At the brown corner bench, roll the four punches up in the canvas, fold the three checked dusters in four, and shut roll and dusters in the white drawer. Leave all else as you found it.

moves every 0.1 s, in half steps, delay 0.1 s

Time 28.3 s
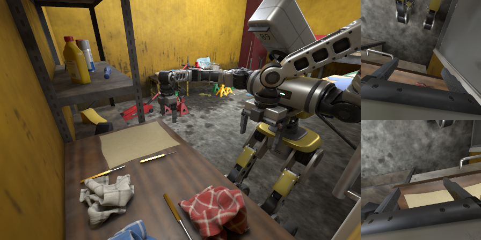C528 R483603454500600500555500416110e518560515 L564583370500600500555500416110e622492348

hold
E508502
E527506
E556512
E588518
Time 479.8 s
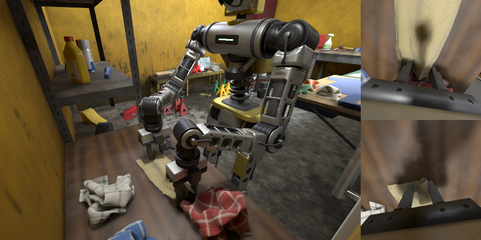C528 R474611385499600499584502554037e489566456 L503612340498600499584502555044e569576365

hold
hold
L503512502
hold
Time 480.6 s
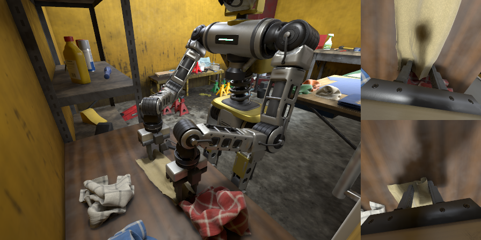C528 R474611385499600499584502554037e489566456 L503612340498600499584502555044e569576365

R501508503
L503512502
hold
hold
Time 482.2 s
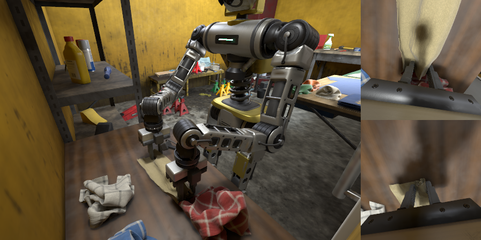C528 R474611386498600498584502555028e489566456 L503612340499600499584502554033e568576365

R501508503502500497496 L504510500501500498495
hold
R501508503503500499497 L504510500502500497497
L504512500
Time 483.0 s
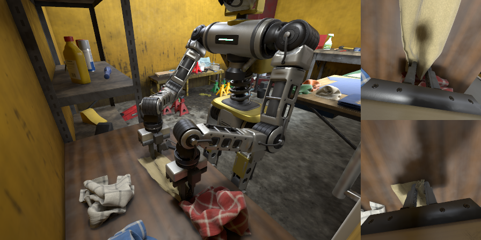C528 R474611385499600498584502554015e489566456 L503612340498600499584502554017e569576365

R501508503501500498495 L504510500502500497494
L504512500
R501508503503500499497 L504512500502500497497
R501508503503500499500
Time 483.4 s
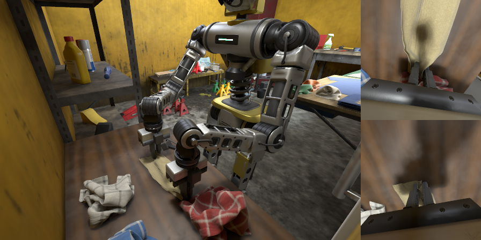C528 R474611385499600498584502554009e489566456 L503612340498600499584502554008e569576365

L506510501501500498497
hold
hold
hold
L504512500
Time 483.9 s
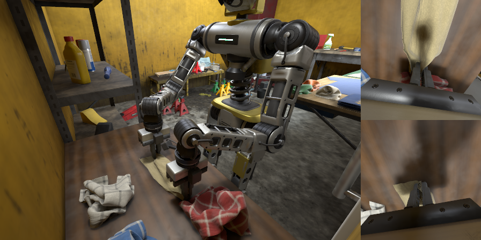C528 R474611385499600499584502554009e489566456 L503612341498600499584502554005e569576365

L504512500502500497490
L504510500
R501510503
hold
L504512500
R501508503
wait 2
L504510500
hold
R501510503
L504512500
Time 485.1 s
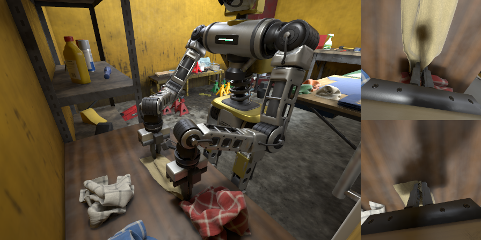C528 R474611385499600499584502554009e489566456 L503612340498600499584502554005e569576365

R501508503
hold
L504510500
hold
hold
L504512500
R501510503
hold
R501508503 L504510500
hold
L504512500
R501510503
hold
R501508503 L504510500
hold
L504512500
hold
R501510503
L504510500
hold
R501508503 L504512500
hold
hold
L504510500
R501510503
hold
R501508503 L504512500
hold
hold
hold
R501510503 L504510500
hold
hold
R501508503 L504512500
hold
hold
hold
L504510500
R501510503
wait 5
R498500499500500500500 L498502499500500500500
hold
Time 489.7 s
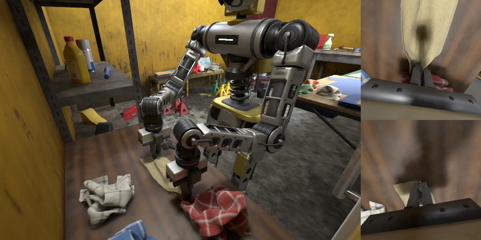C528 R474611385499600499584502554009e489566456 L503612340498600499584502554005e569576365

R500502500
hold
hold
hold
R500500500 L500500500
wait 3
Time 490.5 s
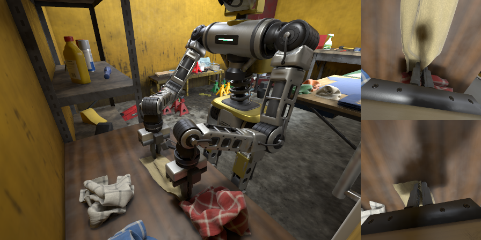C528 R474611385499600499584502554008e489566456 L503611340498600499584502554005e569576365

R500500500500500500504 L500500500500500500510
L500500500500500500505
hold
R500502500500500500497 L500502500500500500497
hold
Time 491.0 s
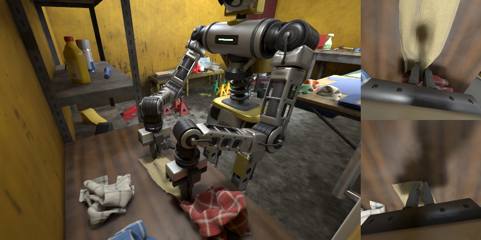C528 R474611385499600499584502554012e489566456 L503611340498600499584502554010e569576366

L500500500500500500503
R500500500500500500495 L500500500500500500495
R500500500500500500495
hold
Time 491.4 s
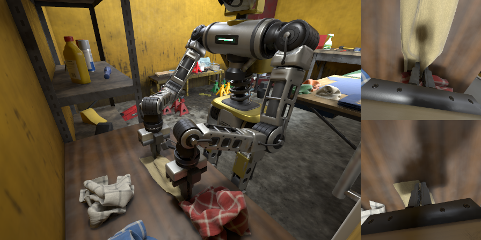C528 R474611385499600498584502554005e489566456 L503611340498600499584502554008e569576366

hold
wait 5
R501504503 L504504500
R501504506 L506504501500498500500
R501498506499500502500 L506498501501498503500
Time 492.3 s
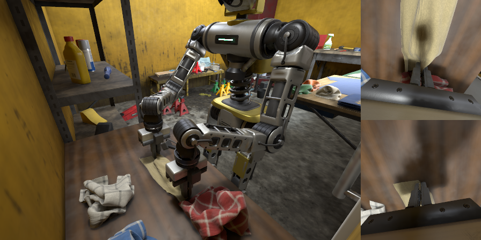C528 R474611385499600498584502554005e489566457 L503612341498600499584502554005e569577366

R501492503496500502500 L504492500500498504500
R502488501496500502500 L503488502500500504500
R500486500496500502500 L503486502500500504500
R500486500495500504500 L502486501499500506500
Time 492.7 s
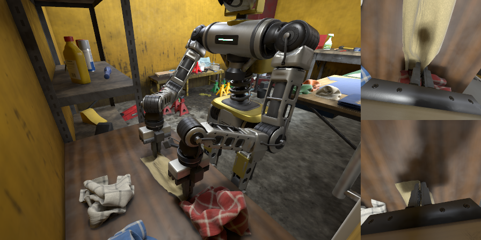C528 R475609386497600496584505554005e489567458 L504610341495600499584505555005e571577366

R502486501495500504500 L502486501499500506500
R502486501495500504500 L502484501499500506500
R500486500496500502500 L500484500499498506500
R500488500496500502500 L500486500500498504500
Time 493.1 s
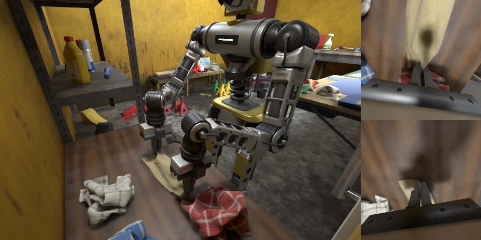C528 R475607386494600492584509554005e489567460 L504607341491600498583509555005e572578367

R500490500 L500490500500500504500
hold
L500498500
R500498500
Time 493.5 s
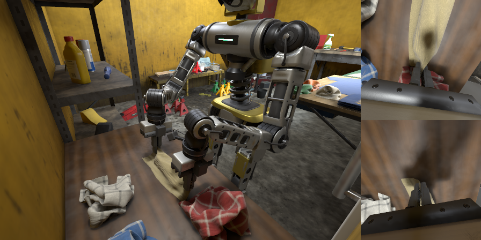C528 R475605386493599491584511554005e489567461 L504605341488599498583511555005e573578367

hold
hold
hold
hold
hold
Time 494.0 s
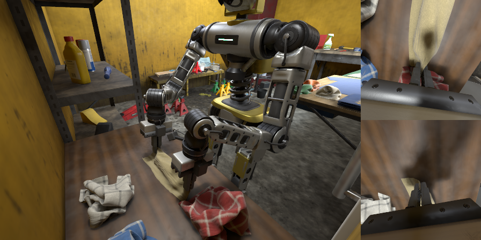C528 R475605386494599491584511554005e489567460 L504605341488599498583511555005e573578367

hold
hold
hold
R501492506495500504500 L501490506498500503500
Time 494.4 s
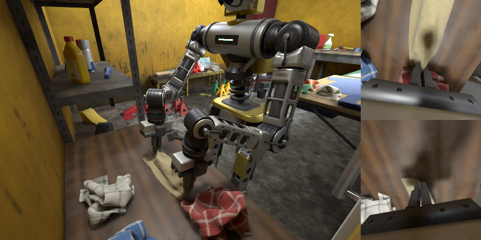C528 R475605386494599491584511554005e489567460 L504605341488599498583511555005e573578367

R503482511493500507500 L501482510495500509500
R501474517492500514500 L500474519493500512500
R501470522490500517500 L500468523491500515500
R501472524488500516500 L500468523490500517500
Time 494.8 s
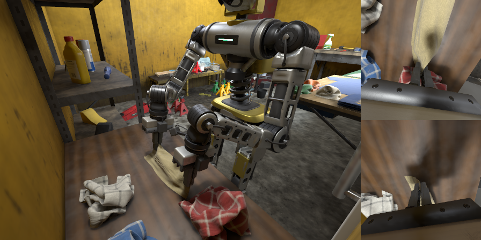C528 R475601388486598485582520553005e488569466 L504601344481598494582519554005e576579370

R503474525488500516500 L500472526490500517500
R505480526492502514500 L502480527492500514500
R506484529495502509500 L503486530494500510500
R505488534497500505500 L503488533496500507500
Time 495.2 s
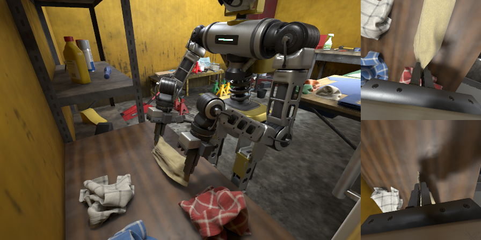C528 R476596394475594478580533550005e489571474 L505596350471595487579532552005e581581375

R504490535497500505500 L506488536498500503500
R505490538498500503500 L508490537498500503500
R506490539498500503500 L506490536498500503500e515502514
R508492537498500503500 L508490537498500503500e513502513
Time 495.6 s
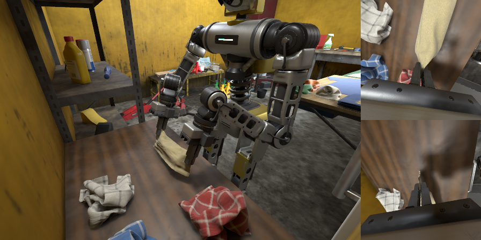C528 R477594401473593476579536550005e489571481 L505594357468593485578535552005e583581378

R508494537498500503500 L508492537498500503500
R508494537498500503500 L509494539500500504500
R509494539498500503500 L509494539498500503500
R510496537498500503500 L512496538498500503500
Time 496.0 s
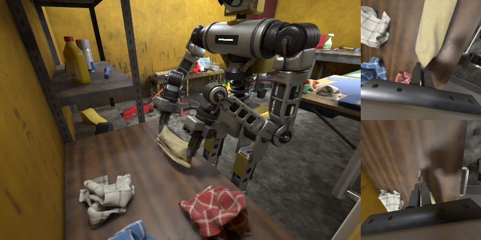C528 R479593409470592474578539549005e489571489 L507593365465592484577538551005e586582382

R511498535 L513496536498500503500
R516498535 L515498533
R517498537 L517498534e517500510
R519500535 L520498533503500499500e517498496
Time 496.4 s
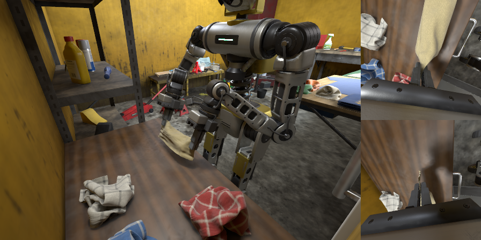C528 R482592418469591473577541549005e491571500 L510592374464591482576540551005e591582387

R521500531501500498500 L521498531e517498484
R518500525 L517500527501500498500e513498482
R512500519 L513500517e508498486
R505498510 L506498509e504498493
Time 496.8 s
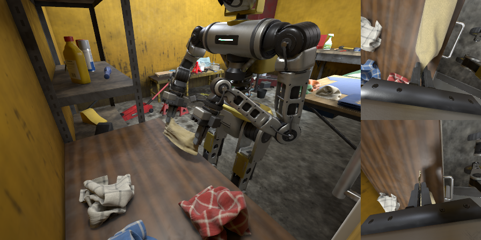C528 R486592424470592474578540549005e493570504 L514592380464592483577539551005e593581384

Le501500498
hold
hold
hold
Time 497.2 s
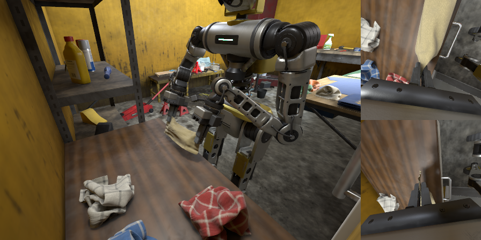C528 R486592425470592474578540549005e493570506 L515592381465592483577539551005e594581384

hold
hold
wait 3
R500504500501500498500 L502504501501500498500
R500510500502500497500 L500510500
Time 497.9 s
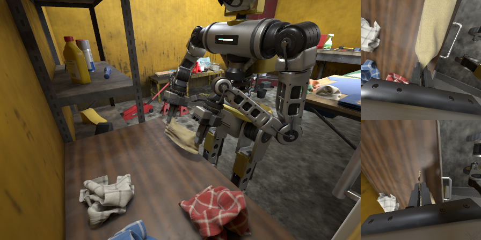C528 R486593425470592474578539549005e493570506 L515592381465592483577539551005e594581384

R497516498502500497500 L498516499504500498500
R497518498505500496500 L498520496505500496500
R495518497506500494500 L496518495503500495500
R493516496504500493500 L493516496503500495500
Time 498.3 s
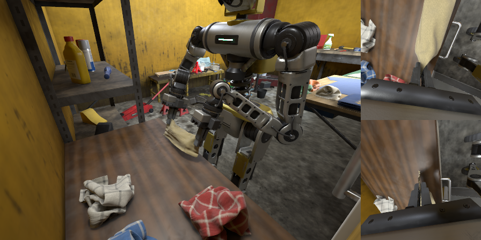C528 R486596425473593477579535550005e493570505 L514596381468594485578535552005e594581384

R489514495503500495500 L491514495503500495500
R488514493503500495500 L488514493505500496500
R486512492503500495500 L486512492505500496500
R485512491504500493500 L486510489503500495500
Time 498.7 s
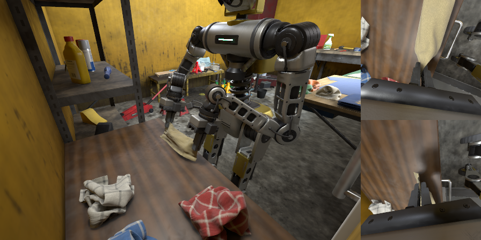C528 R484600424477595479580531551005e492570503 L512600380471595488579531552005e592582384

R485512491504500493500 L485510491504500493500
R485512491503500495500 L486512489504500493500
R485510491503500495500 L486512489503500495500
R485510491504500493500 L485510491503500495500
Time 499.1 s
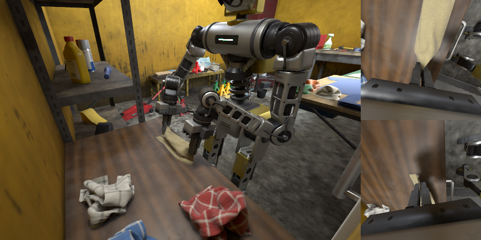C528 R480602421481597482582525552005e491570500 L509602377476597491581525553005e587582383

R485510491504500493500 L485508491504500493500
R485508491504500493500 L485508491506500494500e475498487
R486510492504500493500 L487510490506500494500
R486512492504500493500 L487510490504500493500
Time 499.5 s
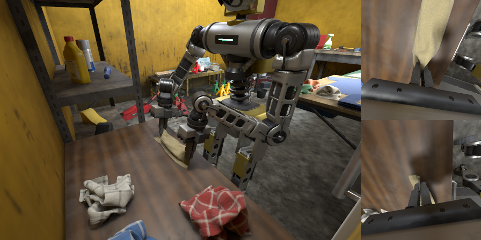C528 R477605419487598485583519553005e489570497 L505605375481598494582519554005e581582382

R486512492504500493500 L488512493504500493500
R490512494504500493500 L488514493504500493500
R491512495504500493500 L491512495504500493500
R493510496 L493508496
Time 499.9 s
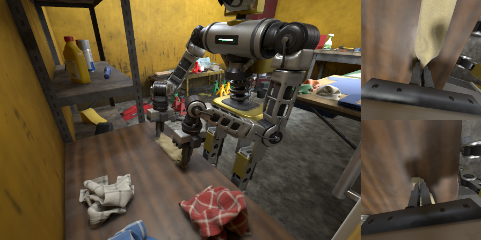C528 R474608417492599489584513553005e488570493 L503608373486599497583513554005e577581380

R497506498501500498500 L497506498501500498500
hold
hold
hold
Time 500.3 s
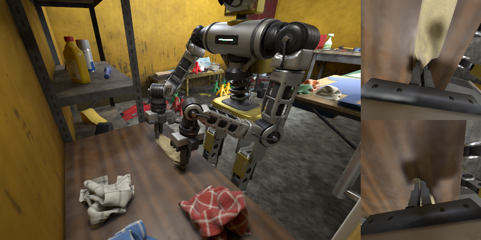C528 R473609417494599490584510554005e487570492 L502609373488599499583511555005e575581380

hold
hold
hold
R500502500500500500510 L501500498500500500510
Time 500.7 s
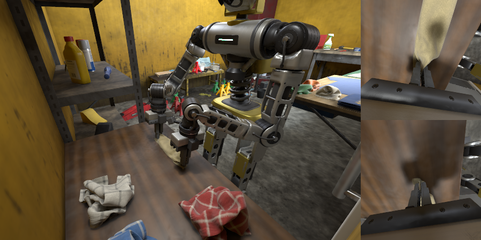C528 R473609417494599490584511554005e487570492 L502609373488599499583511555005e575581380

R500500500500500500506 L501500498500500500506
hold
hold
hold
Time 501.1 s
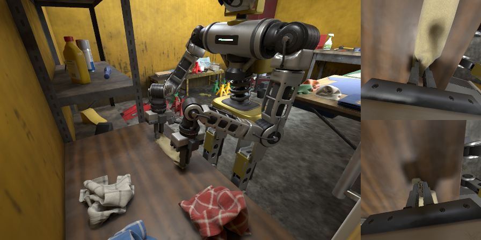C528 R473609417494599490584510554011e487570492 L502609373488599499583511555011e575581380

hold
R500500500500500500511 L500500500500500500511
hold
hold
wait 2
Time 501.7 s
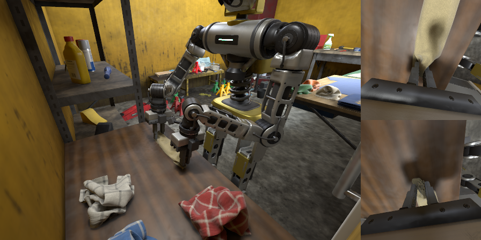C528 R473609417494599490584510554022e487570492 L502609373488599499583511555011e575581380

hold
hold
hold
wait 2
R497486501498500503500 L498488499498500503500
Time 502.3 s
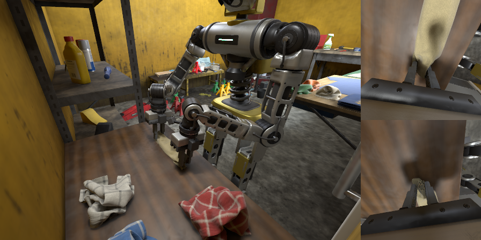C528 R473609417494599490584510554022e487570492 L502609373488599499583511555022e575581380

R496472502496500507503 L498474499495500509500
R494458501494500510500 L499460497493500512500
R494450499494498510500 L500450493491500515500
R495450485491498506500 L498446480490500517500
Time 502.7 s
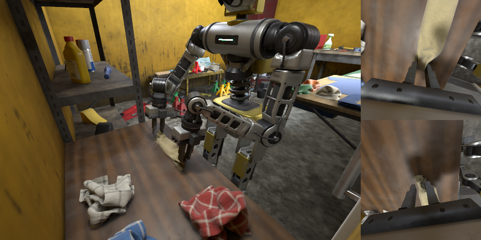C528 R472602417488598486583517553025e486569493 L502602372481598494582519554022e576581380

R495454469489500503500 L499446464492500516500
R493458442487500499500 L500446439492498516500e504494463
R490462417488498497500 L501450418492500516500
R490474405489498495500 L501460411495500516500
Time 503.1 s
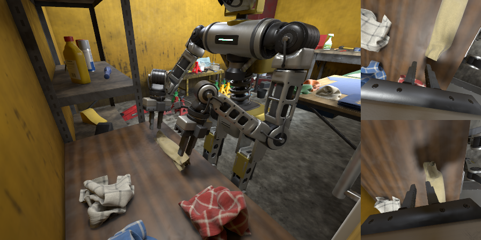C528 R471591405488596477582523552025e483568483 L502589359467594487578535552022e578580373

R492484406490498494500 L501470418496500514500
R493494411493500493500 L502478431499500509500
R497500414495500492500 L503486441
R498506415498498492500 L505492447503502502500
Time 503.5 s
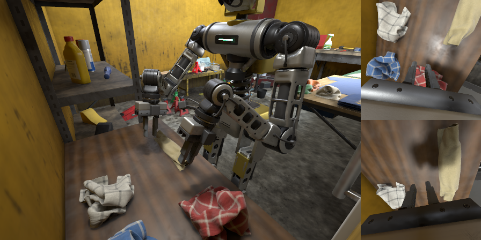C528 R469589385493596472583521551025e482565467 L502584344461591487575540552022e579578366

R498510415498498492500 L504494451503502502500
R499512429497500493500 L502496462503500502500
R501510449499500494500 L501498475
R500506474 L502498489
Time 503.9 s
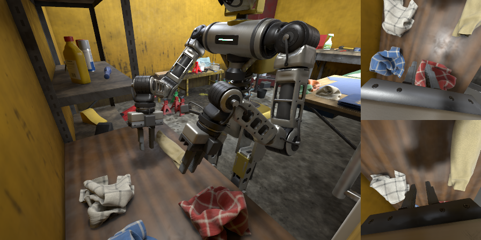C528 R469592370499596471584517552025e483560453 L503583335459591489575540552022e579577362

L502500497499500502500
L500500500
hold
B501500500
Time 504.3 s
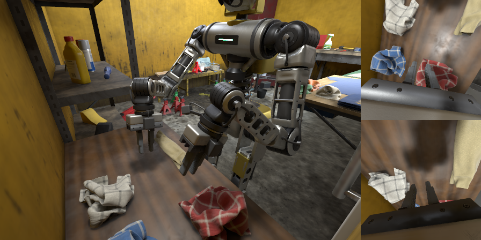C528 R469592369499596471584517552025e483560452 L503583335459590489575541552022e579577362

B510500500
B523500500
B533500500
R497504498 B533500500
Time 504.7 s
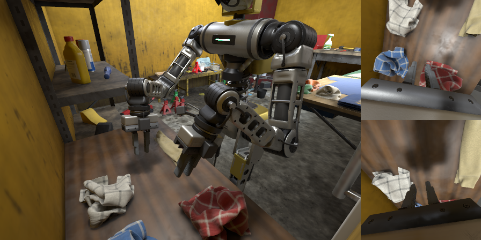C528 R462592364499596471584517552025e476560448 L496583330459590489575541552022e572577358

B522500500
hold
hold
hold
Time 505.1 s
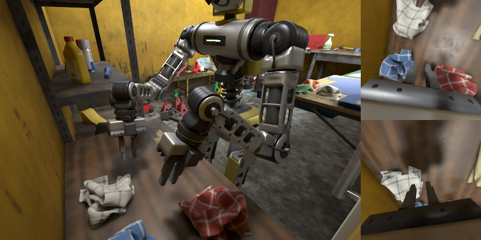C528 R457592361499596471584517552025e471560445 L491583327459590489575540552022e567577354

hold
hold
hold
R490510501504498500500
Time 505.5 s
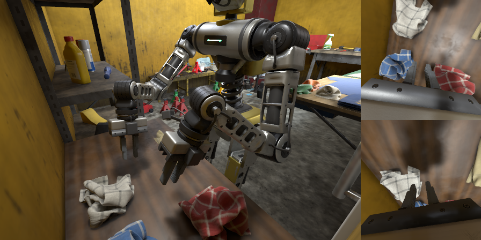C528 R457592361499596471584517552025e472560445 L491583328459590489575541552022e567577355

R478524501510494499497
R471536498514488499500
R466542498518486502500
R468542499521486501500
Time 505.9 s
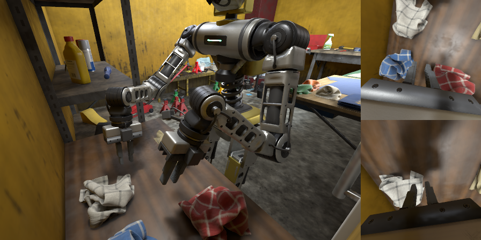C528 R452598361501598479580512558022e470557442 L491583328459590489575541552022e567577355

R475536499519488500500
R483532497516490500500
R489530495513492501500
R493526493511494502500
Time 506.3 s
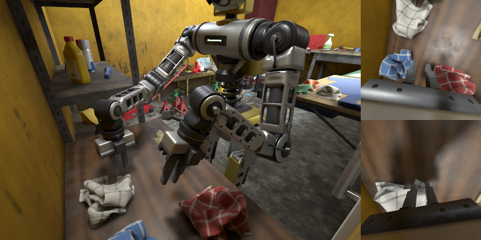C528 R447606361502600493575503566022e471550433 L491583327459590489575541552022e567577355

R497520493508496502500
R501512494505498503500
R504506493
R504504493500500500500
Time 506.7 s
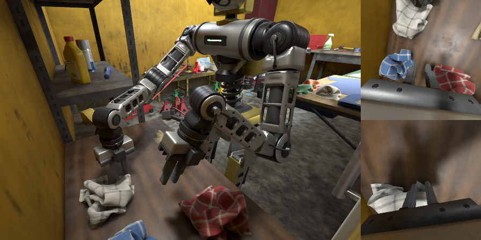C528 R447610359501600499573500568022e473545427 L491583327459590489575541552022e567577355

R503502495
hold
hold
hold
R500502500
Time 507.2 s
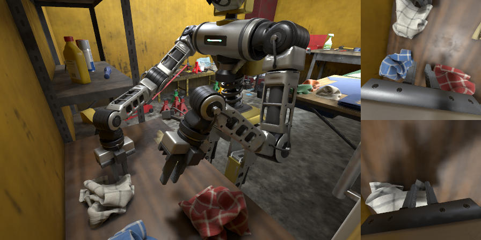C528 R448610358501600498573500568022e474544425 L491583327459590489575541552022e567577355

R500504500
hold
R501502498
R501504498
